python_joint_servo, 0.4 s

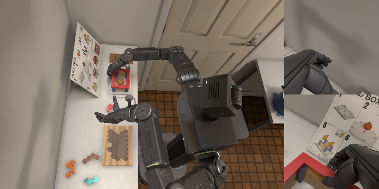R joints -20 54 10 85 86 -42 -17, 410 -476 101, 2 32 -95, 100 -5 1, 15, tips 13 23 105, 18 51 105, 3 51 105, -10 50 102, -24 48 91. L joints 128 20 -97 115 -109 69 -10, 478 -92 568, 36 -78 -52, -77 -56 31, 81, tips 13 10 103, 18 -89 104, 3 -90 105, -11 -90 102, -24 -88 86. Torso joints 918. Base. Camera 487 237 1432, -17 -39 -91, -98 14 13
right.servo_j([-0.345, 0.947, 0.174, 1.477, 1.509, -0.737, -0.305])
right.gripper.move(0.015)
right.move_thumb(0.013, 0.023, 0.105)
right.move_index(0.018, 0.051, 0.105)
right.move_middle(0.003, 0.051, 0.105)
right.move_ring(-0.010, 0.050, 0.102)
right.move_little(-0.024, 0.048, 0.091)
left.servo_j([2.227, 0.343, -1.696, 2.008, -1.901, 1.201, -0.170])
left.gripper.move(0.081)
left.move_thumb(0.013, 0.010, 0.103)
left.move_index(0.018, -0.089, 0.104)
left.move_middle(0.003, -0.090, 0.105)
left.move_ring(-0.011, -0.090, 0.102)
left.move_little(-0.024, -0.088, 0.086)
torso.move(0.918)
base.move(0.000, 0.000, 0.000)

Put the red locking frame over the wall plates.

right.servo_j([-0.301, 0.951, 0.148, 1.427, 1.540, -0.783, -0.320])
right.gripper.move(0.001)
right.move_thumb(0.012, 0.040, 0.100)
right.move_index(0.017, 0.044, 0.104)
right.move_middle(0.004, 0.048, 0.104)
right.move_ring(-0.010, 0.049, 0.101)
right.move_little(-0.023, 0.048, 0.092)
